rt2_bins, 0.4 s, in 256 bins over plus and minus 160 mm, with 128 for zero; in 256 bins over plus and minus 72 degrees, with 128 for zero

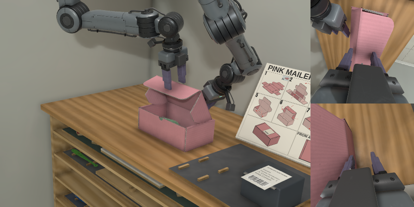R 449 -64 93, 1 62 -78, 100 -2 0, 50. L 319 -48 210, 20 4 -98, -98 2 -20, 56. Base. Camera -646 -1022 603, 63 70 -33, 75 -66 4

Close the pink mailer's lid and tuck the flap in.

0 124 132 126 128 128 128 119 142 128 101 129 149 128 104 128 128 128
